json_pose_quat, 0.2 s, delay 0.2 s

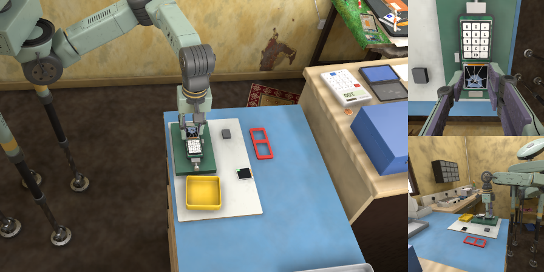R 704 -164 66, 0 0 -100, -97 -23 0, 35. Camera 738 -823 853, 0 63 -78, 99 9 7
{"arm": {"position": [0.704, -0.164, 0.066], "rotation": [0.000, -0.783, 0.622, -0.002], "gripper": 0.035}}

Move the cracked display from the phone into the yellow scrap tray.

{"arm": {"position": [0.706, -0.169, 0.080], "gripper": 0.031}}
